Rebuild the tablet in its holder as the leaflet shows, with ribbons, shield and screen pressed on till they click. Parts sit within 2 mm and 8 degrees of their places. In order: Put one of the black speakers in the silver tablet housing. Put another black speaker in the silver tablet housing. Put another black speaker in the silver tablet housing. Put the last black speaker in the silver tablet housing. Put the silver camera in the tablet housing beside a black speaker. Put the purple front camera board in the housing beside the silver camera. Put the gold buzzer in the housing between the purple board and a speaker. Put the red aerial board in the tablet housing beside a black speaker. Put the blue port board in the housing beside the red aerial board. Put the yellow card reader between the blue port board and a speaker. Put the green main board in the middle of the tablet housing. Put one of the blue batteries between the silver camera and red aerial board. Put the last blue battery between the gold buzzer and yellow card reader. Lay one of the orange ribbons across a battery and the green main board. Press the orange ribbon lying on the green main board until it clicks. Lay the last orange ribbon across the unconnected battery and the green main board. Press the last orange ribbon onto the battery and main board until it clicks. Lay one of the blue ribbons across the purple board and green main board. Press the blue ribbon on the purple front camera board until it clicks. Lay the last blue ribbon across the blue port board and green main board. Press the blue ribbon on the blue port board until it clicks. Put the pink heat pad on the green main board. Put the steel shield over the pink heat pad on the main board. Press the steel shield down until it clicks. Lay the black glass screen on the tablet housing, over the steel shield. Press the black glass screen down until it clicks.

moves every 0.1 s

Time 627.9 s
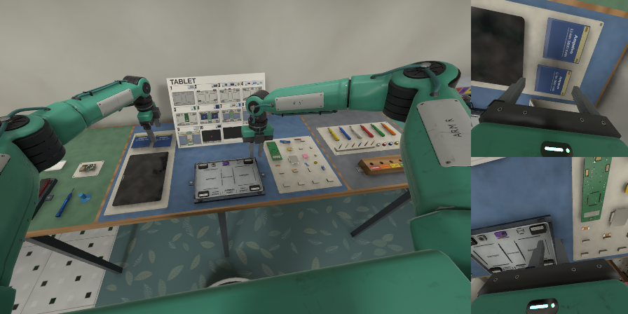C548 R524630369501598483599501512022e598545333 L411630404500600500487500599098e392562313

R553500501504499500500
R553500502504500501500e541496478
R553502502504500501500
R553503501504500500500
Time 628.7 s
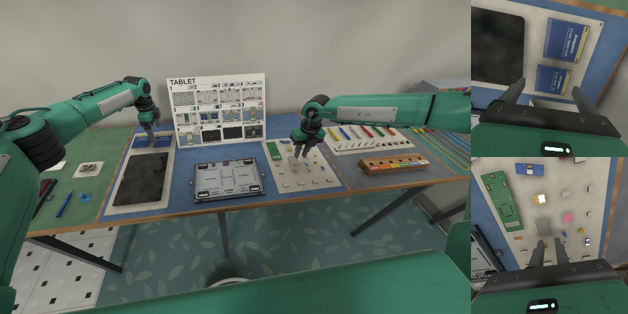C548 R570632371500600496599501512022e631546311 L411630404500600500487500599098e392562313

R544511501504500500500
R536512501503500500500
R525511500
R515508500501500500500
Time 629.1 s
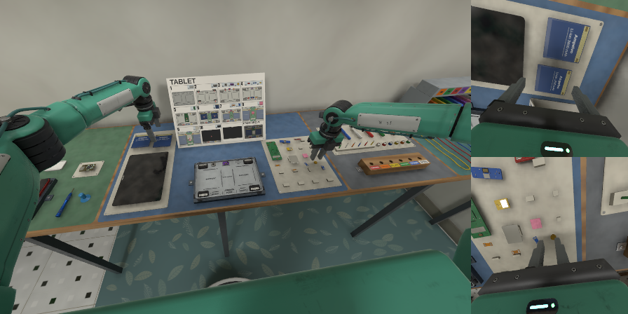C548 R586637372499600500599501512022e639549303 L411629404500600500487500599098e392562313

R506505499
hold
hold
hold
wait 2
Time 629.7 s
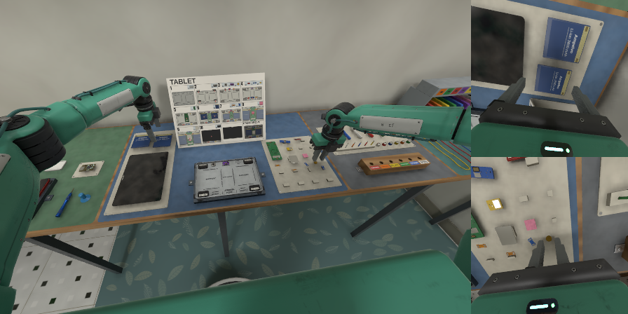C548 R588638372499600501599500512022e640549302 L411630404500600500487500599098e392562313

R498500499
hold
hold
hold
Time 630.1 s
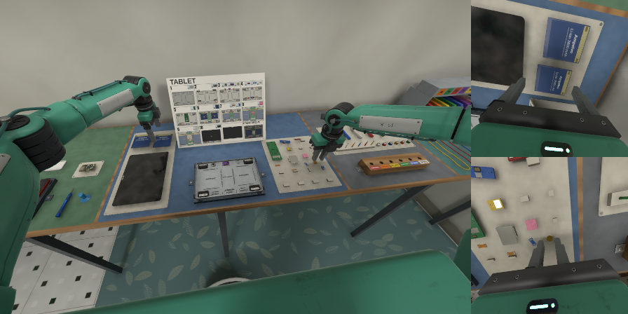C548 R587638372500600501599500512022e639549302 L411630404500600500487500599098e392562313

R500506499
R499512499
R499512499
R500509500
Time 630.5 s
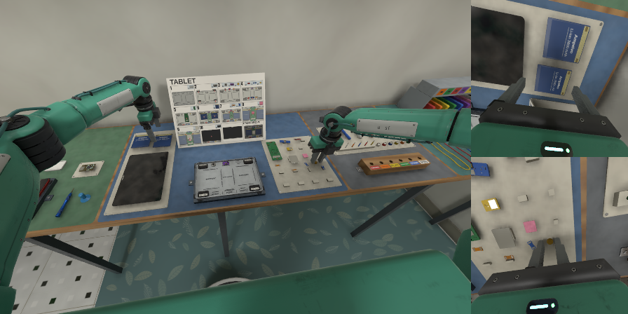C548 R587642372499600501599500512022e639551303 L411630404500600500487500599098e392562313

R500505499
R500503499
hold
hold
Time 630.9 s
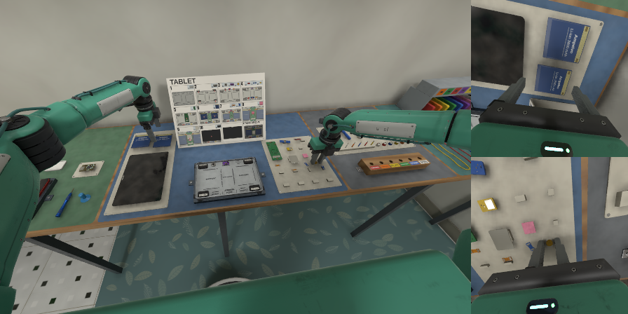C548 R587643372500600501599500512022e639551303 L411630404500600500487500599098e392562313

R499500499500500500489
hold
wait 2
R500499499
R500495499
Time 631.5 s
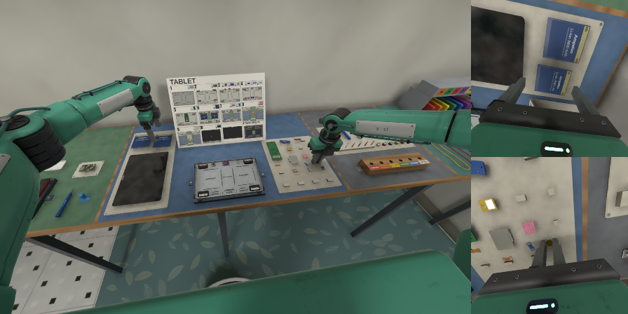C548 R587643372500600500599500512013e639551303 L411630404500600500487500599098e392562313

R497489500
R486484499e495491505
R474483499e490490511
R461485498e483490518
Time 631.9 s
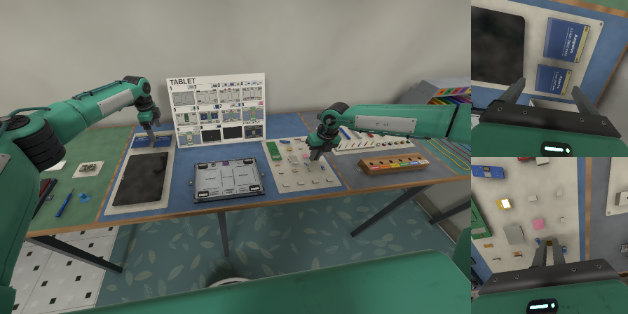C548 R582637372499600501599500512013e637549305 L411630404500600500487500599098e392562313

R452488498
R449492498
R447494498
R448496498
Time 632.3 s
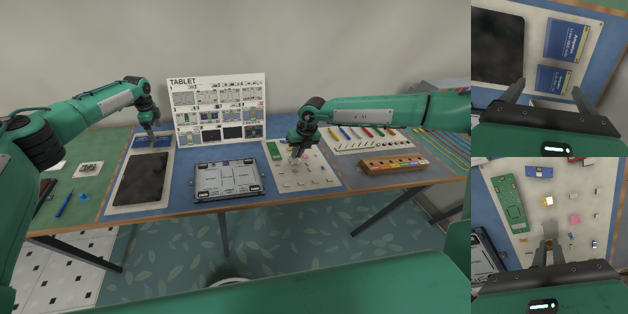C548 R560633372500600500599500512013e627546315 L411630404500600500487500599098e392562313

R448497498e464494527
R447499498
R447500498
R448502498
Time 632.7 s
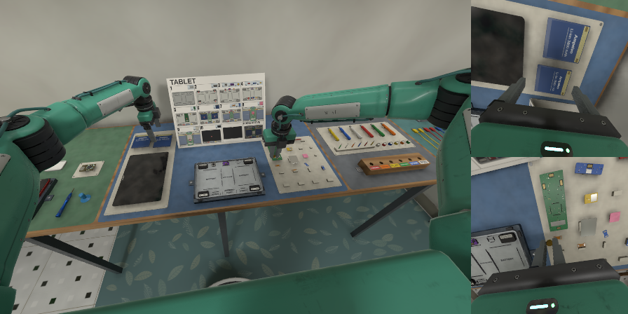C548 R537632371500600500599500512013e612544326 L411630404500600500487500599098e393562313

R449503499
R448505498e456502520
R450506498
R456507498
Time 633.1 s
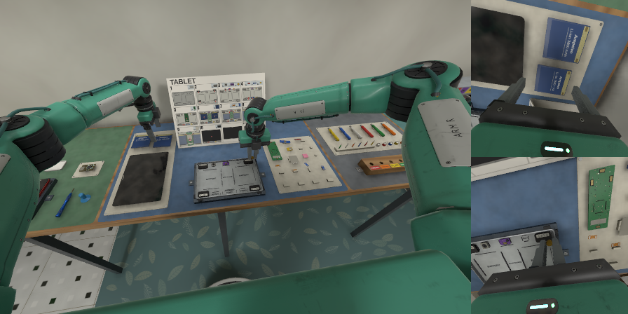C548 R515634371500600500599500512013e594545334 L411630404500600500487500599098e393562313

R463509498
R474509499
R485507499
R494504499
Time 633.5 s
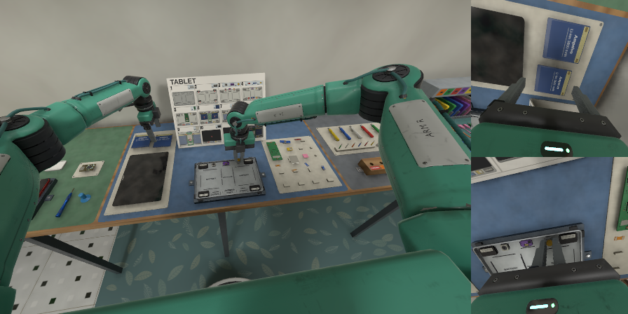C548 R504637371500600500599500512013e583548338 L411630404500600500487500599098e393562313

hold
hold
hold
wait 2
R502501499
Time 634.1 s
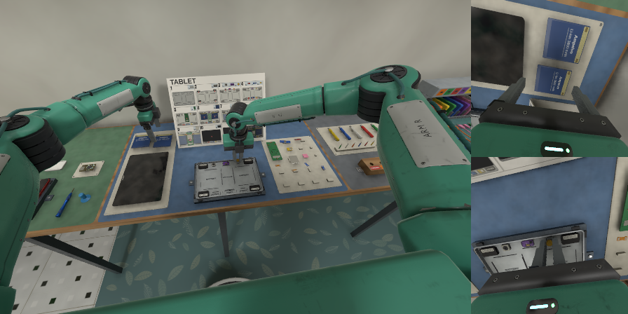C548 R503638371499600500599501512013e583549338 L411630404500600500487500599098e393562313

hold
hold
hold
R500504499
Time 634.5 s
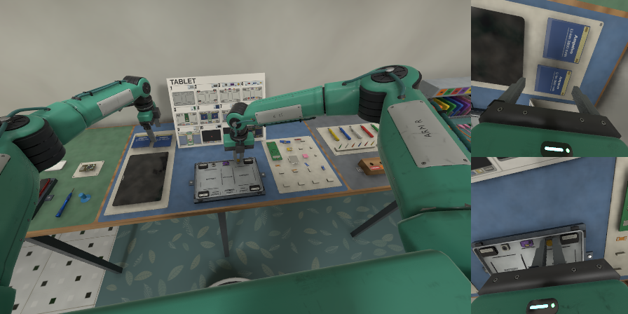C548 R503638371499600500599501512013e583549338 L411630404500600500487500599098e393562313

R500507499
R501507499
R501504500
R500503500
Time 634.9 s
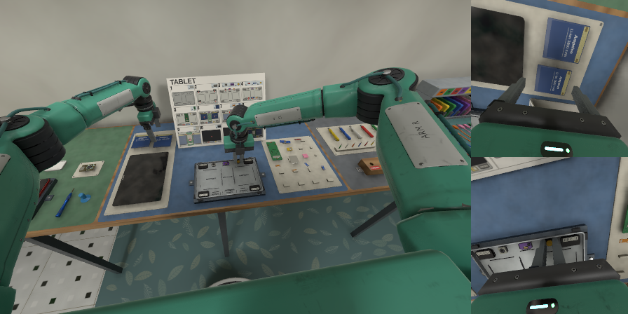C548 R503640371499600500599501512013e583550338 L411630404500600500487500599098e392562313

R500502499
hold
R501500499500500500503
hold
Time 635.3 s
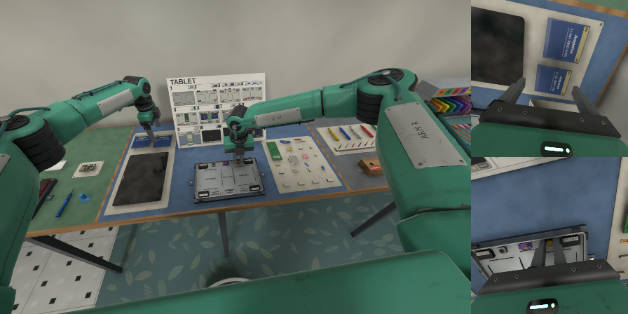C548 R503641371499600500599501512015e583550338 L411630404500600500487500599098e393562313

hold
R500495499
R502489500
R512484504
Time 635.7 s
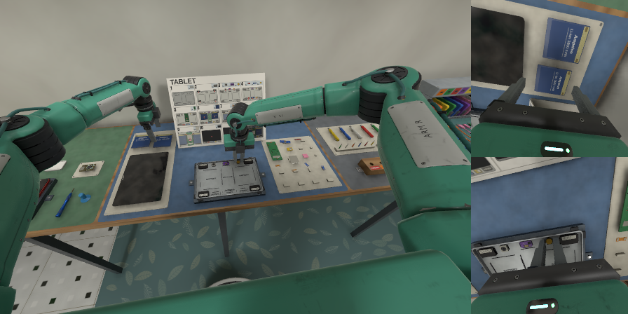C548 R504637371499600500599500512016e584549338 L411630404500600500487500599098e393562313

R524483509498500500500
R537485514497500499500
R545489517496500499524e527495491
R549492519496500500500e528497490
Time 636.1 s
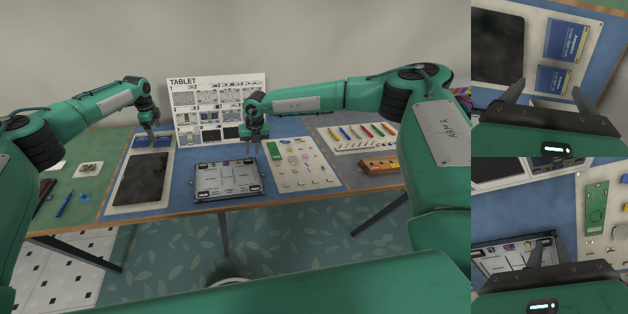C548 R520631378500600496599501512038e593546334 L411630404500600500487500599098e392562313

R549495520496500500500
R550498521496500499500
R549500521496500499500
R549501522496500499500
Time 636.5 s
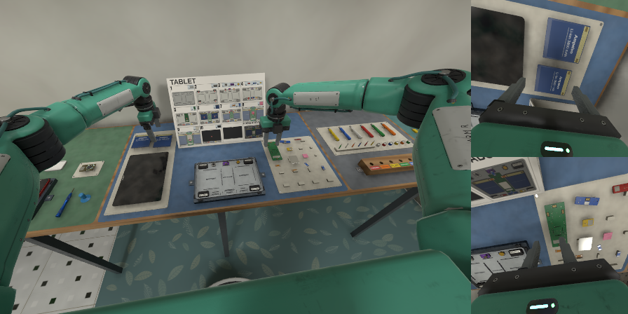C548 R542630387500599489599501512040e604548330 L411630404500600500487500599098e392562313

R548501523496500499500
R547503524496500499500
R546505525496500499500
R544507527497500499500
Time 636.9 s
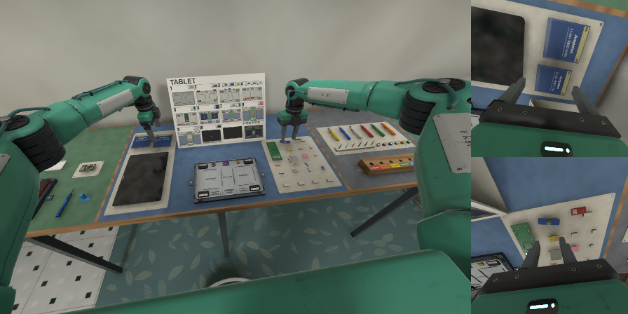C548 R562632398501599483599501512040e607552329 L411630404500600500487500599098e392562313

R541509529497500499500
R534511528497500499500
R525512526498500499500
R514510520
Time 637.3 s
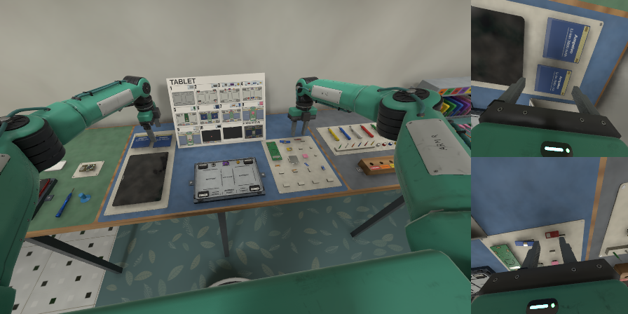C548 R576636409501598479599501512040e599559333 L411630404500600500487500599098e392562313

R506507513
hold
R499501501
R499500499500500500500
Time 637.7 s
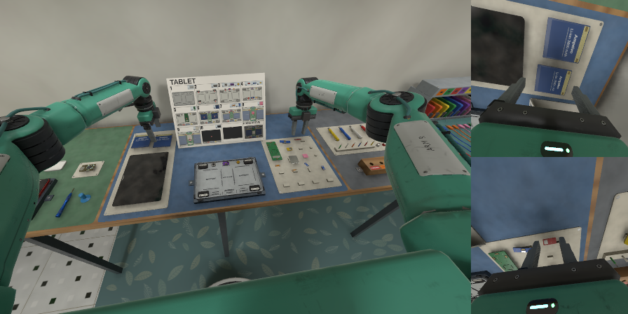C548 R576637412502598479599501512040e594561335 L411630404500600500487500599098e392562313

hold
hold
hold
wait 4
R500507496
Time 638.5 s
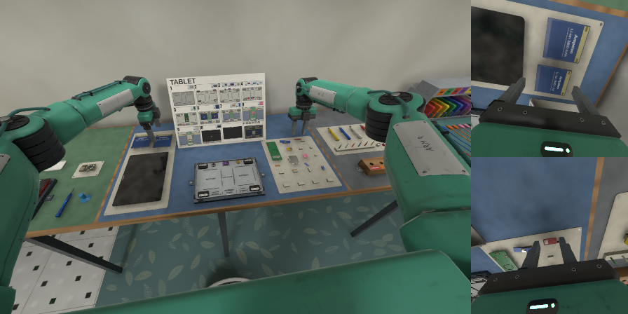C548 R576637412502598479599501512040e594562335 L411630404500600500487500599098e392562313

R500513494
R500514495
R499510497
R499505498500501500500
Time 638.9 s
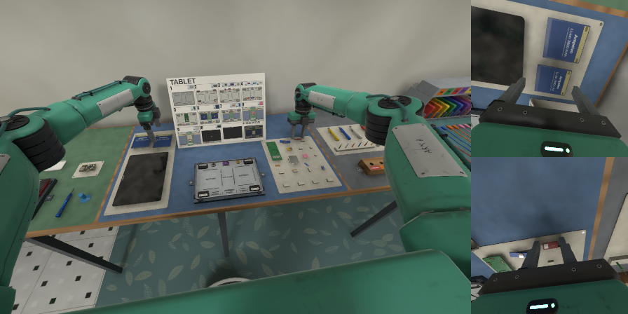C548 R576643410502598479599501512040e595564334 L411630404500600500487500599098e392562313

R500502498
R500501498
R500501499500500500490
hold
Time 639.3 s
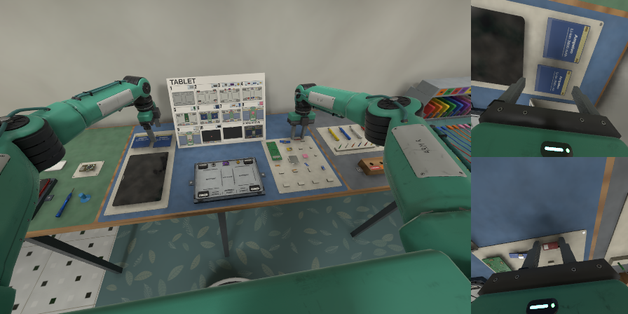C548 R576643410502598478599501511031e595564334 L411630404500600500487500599098e392562313

hold
hold
R500499498
R499495498
R497490497
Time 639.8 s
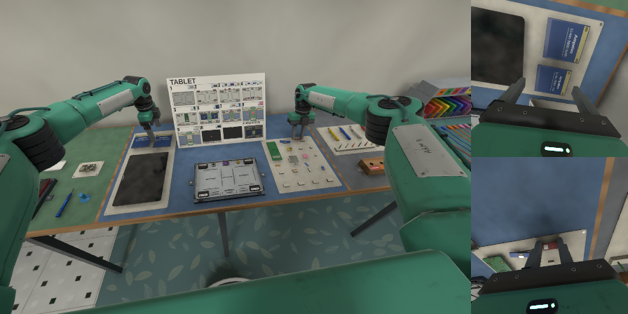C548 R576642410502598478599501511031e595564334 L411630404500600500487500599098e392562313

R488486490502500500500e510483498
R478484481503500501500
R469485472505500501500
R462489468506500502500
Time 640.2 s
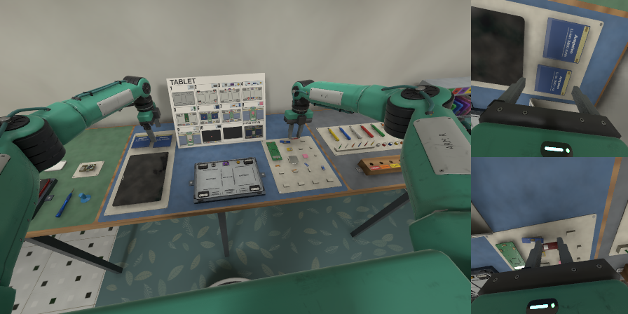C548 R568636404501599483599501511031e603555331 L411630404500600500487500599098e392562313

R459492466506500502500
R458494465506500502500
R458495465506500502500
R459496465506500502500
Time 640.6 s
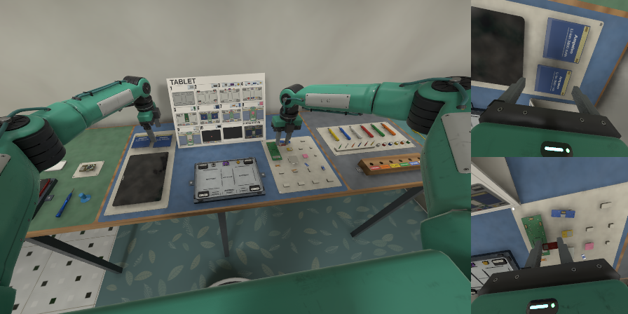C548 R550633389499600493599502512031e610550327 L411630404500600500487500599098e392562313

R458497465506500502500e498490500
R458498465506500502500e494489502
R458498465505500502500e490490504
R459499465505500502500
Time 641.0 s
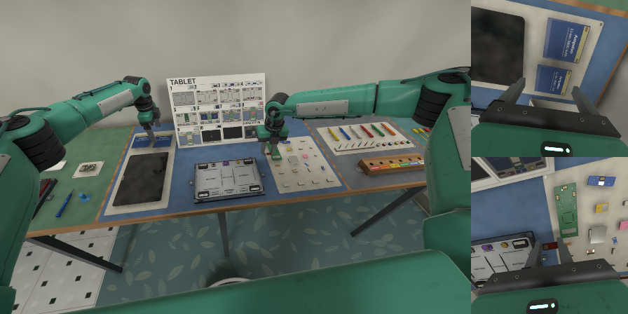C548 R532632375496600502599503512031e608545328 L411630404500600500487500599098e392562313

R459500466506500502500
R459501466506500502500
R459501465506500502500
R459502465506500502500
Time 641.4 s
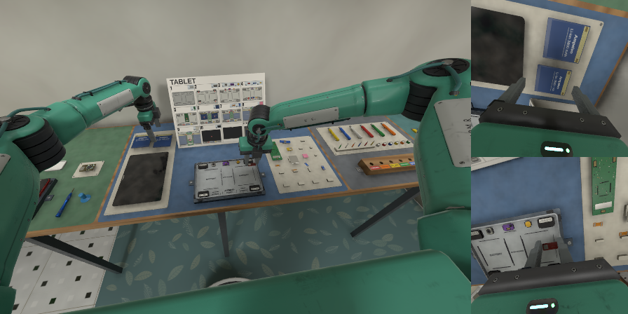C548 R514632360494599511599505512031e600543331 L411630404500600500487500599098e392562313

R459502466505500502500e469495511
R459503466505500502500
R459505466506500502500
R460506466506501502500
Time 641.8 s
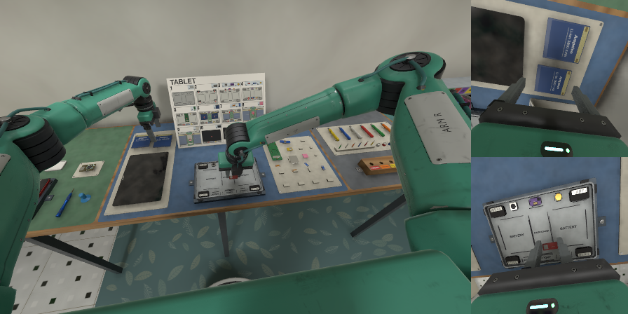C548 R498633348492598518599506513031e585542336 L411630404500600500487500599098e393562313

R465507470505500502500e461504508
R471507475504500501500e466503506
R480507482503500501500e476504504
R488506489
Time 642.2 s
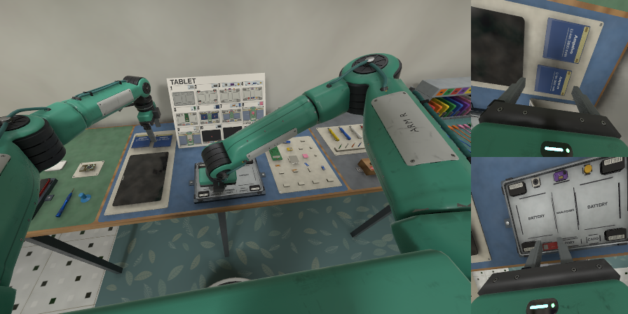C548 R483636335490596526599507512031e570544339 L411630404500600500487500599098e393562313

R495504495
hold
hold
R501500499
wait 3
R501501500
hold
